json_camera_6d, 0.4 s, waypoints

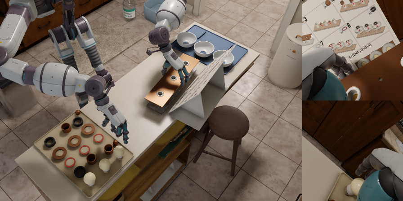R -171 151 1372, -15 74 66, 75 51 -41, 85, tips 21 -14 152, 22 129 153, 8 54 93. L 126 -129 1619, -1 63 78, -85 -42 33, 105, tips 22 6 153, 34 -120 155, 9 -121 155. Camera 1267, 0 -63 -78
{"right": {"position": [-0.171, 0.151, 1.372], "rotation": [0.642, -0.435, 0.632, 0.753, 0.515, -0.410], "gripper": 0.085, "thumb": [0.021, -0.014, 0.152], "index": [0.022, 0.129, 0.153], "middle": [0.008, 0.054, 0.093]}, "left": {"position": [0.126, -0.129, 1.619], "rotation": [-0.534, 0.655, -0.534, -0.845, -0.419, 0.332], "gripper": 0.105, "thumb": [0.022, 0.006, 0.153], "index": [0.034, -0.120, 0.155], "middle": [0.009, -0.121, 0.155]}}

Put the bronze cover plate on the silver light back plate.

{"right": {"position": [-0.170, 0.150, 1.372], "rotation": [0.642, -0.435, 0.632, 0.753, 0.515, -0.410], "gripper": 0.085, "thumb": [0.021, -0.014, 0.152], "index": [0.022, 0.129, 0.153], "middle": [0.009, 0.054, 0.093]}, "left": {"position": [0.125, -0.107, 1.647], "rotation": [-0.534, 0.651, -0.540, -0.845, -0.415, 0.336], "gripper": 0.091, "thumb": [0.023, -0.038, 0.153], "index": [0.032, -0.096, 0.156], "middle": [0.009, -0.100, 0.153]}}
